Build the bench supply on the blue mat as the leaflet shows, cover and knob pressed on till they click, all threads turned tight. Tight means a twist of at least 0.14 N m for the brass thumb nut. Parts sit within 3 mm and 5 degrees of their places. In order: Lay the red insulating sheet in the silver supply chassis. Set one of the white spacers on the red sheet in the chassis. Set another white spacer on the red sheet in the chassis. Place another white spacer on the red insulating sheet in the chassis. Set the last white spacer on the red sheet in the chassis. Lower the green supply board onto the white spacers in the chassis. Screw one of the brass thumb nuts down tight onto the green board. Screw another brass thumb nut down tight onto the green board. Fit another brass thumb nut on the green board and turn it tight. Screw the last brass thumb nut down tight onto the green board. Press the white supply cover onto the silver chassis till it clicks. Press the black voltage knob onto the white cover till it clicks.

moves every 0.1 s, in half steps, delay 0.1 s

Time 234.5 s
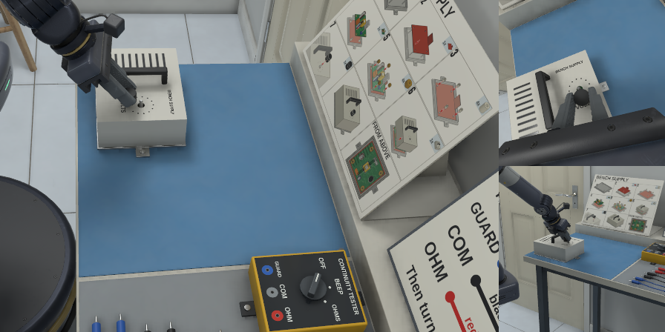C548 R475699459559581504508500400025e387589475

R509500504501500503500
R509500504
R510500502
R510500502
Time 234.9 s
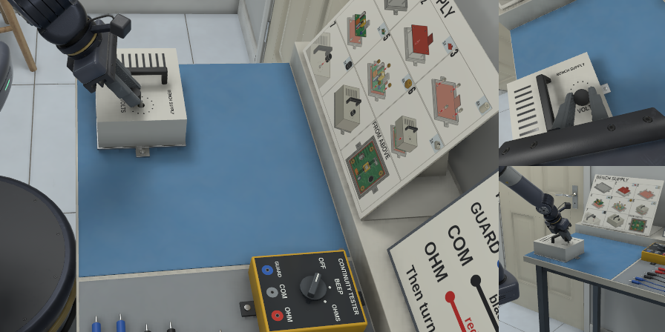C548 R477699459558582505508500400025e388589475

R509500504
R509500504499500502500
R507502503
R506506502
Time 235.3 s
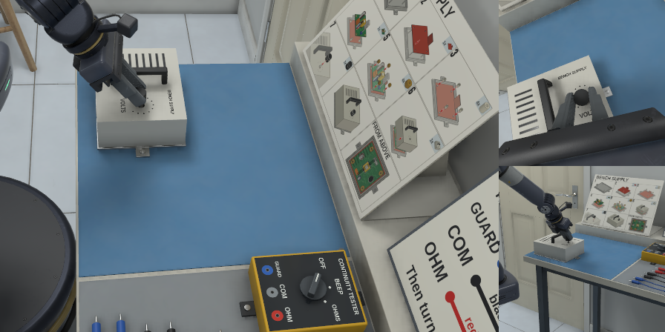C548 R480699460557582505508500400025e390589475

R503508499
R501510498
R498512499
R498510499
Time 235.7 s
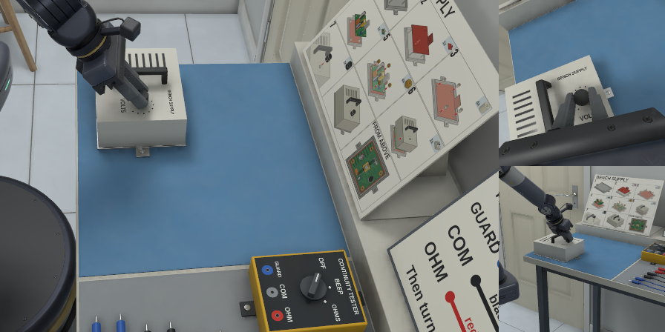C548 R480701460557582505508500400025e392590474

R498508499
R501508498
R500510500
R500514500
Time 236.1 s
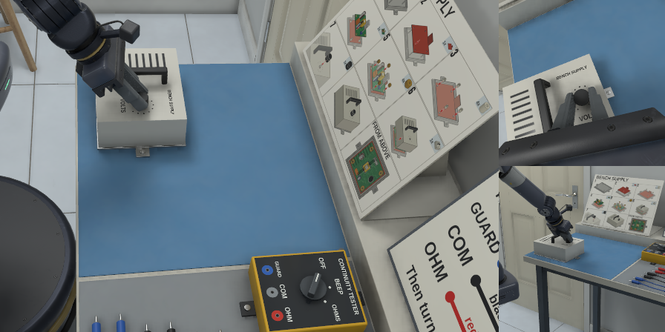C548 R480702460558582505508500400025e394590474

R498516499
R498518499
R499522497
R499524497
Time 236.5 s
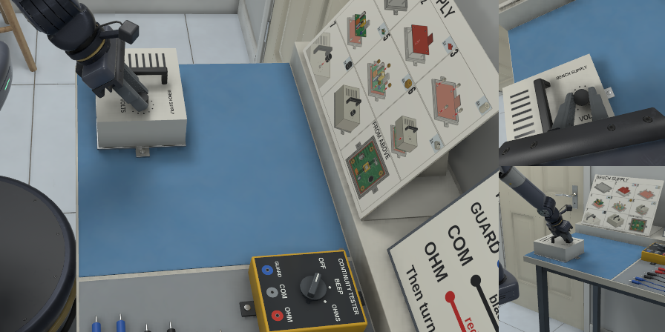C548 R480702460558581505508500400025e394590474

R501500498499500502500
hold
hold
hold
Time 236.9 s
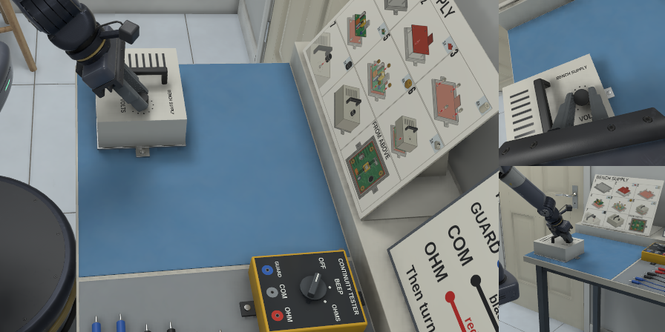C548 R480702460558581505508500400025e393590474

hold
hold
R499500497501500503500
R499498497
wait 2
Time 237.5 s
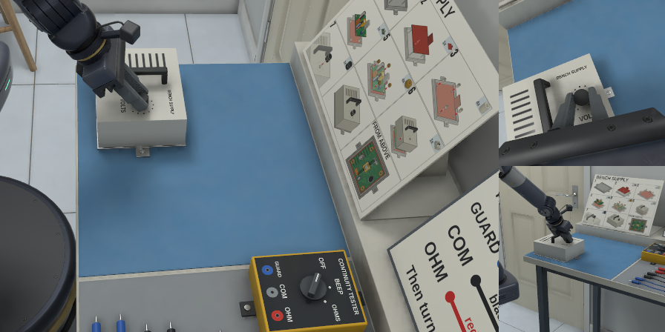C548 R480702460557582505508500400025e394590474

R499498497500500500512
hold
hold
hold
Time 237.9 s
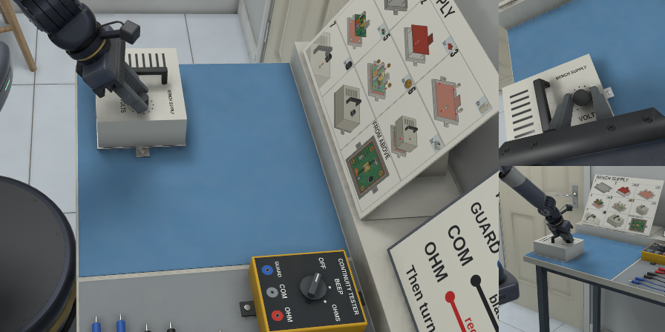C548 R480702460557582505508500400037e393590474

hold
hold
R500480500
R496460500500500500505
R484448503
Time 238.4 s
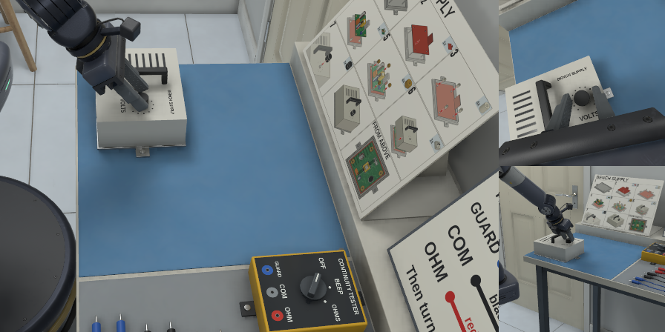C548 R480699460557582505508500400037e392590474

R475444504499500502515
R461438507
R447432510500500500510
R436434512
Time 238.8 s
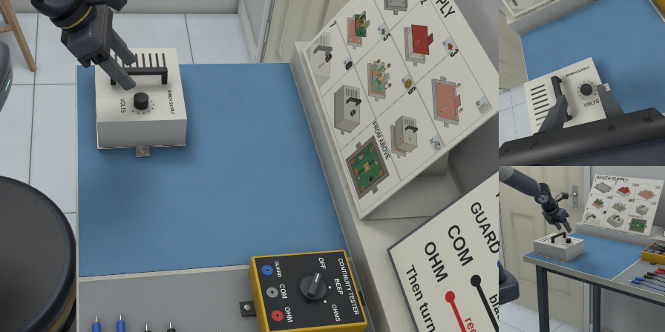C548 R474686461557582505508500400056e377589479

R431446513
R438462511
R452474508
R473488505
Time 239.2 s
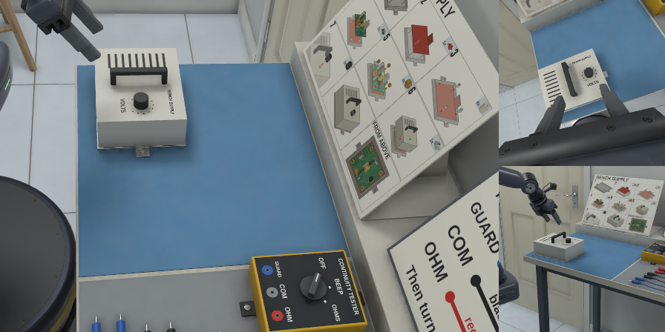C548 R459675464558582504508500400060e352593488

hold
hold
hold
hold
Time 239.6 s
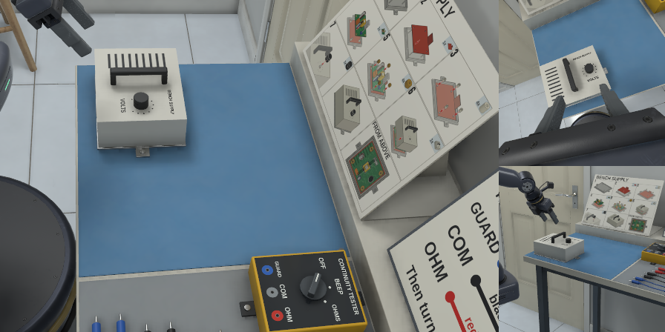C548 R458675464557582505508500400060e351594489

hold
hold
hold
hold
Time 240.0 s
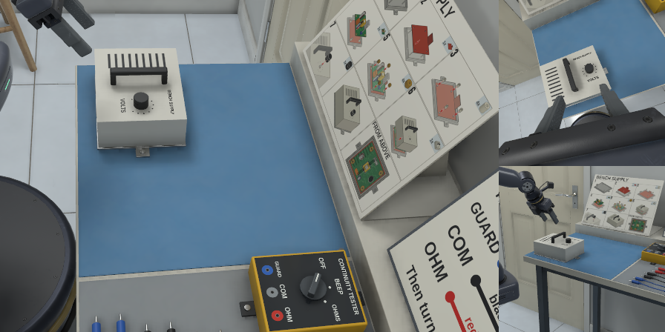C548 R458675464557582505508500400060e351594488

hold
hold
hold
hold
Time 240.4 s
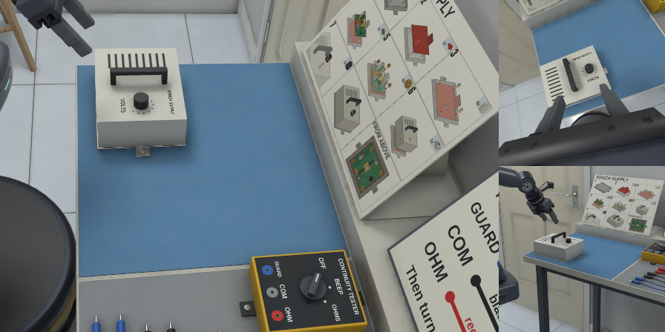C548 R458675464557582505508500400060e351594488

done
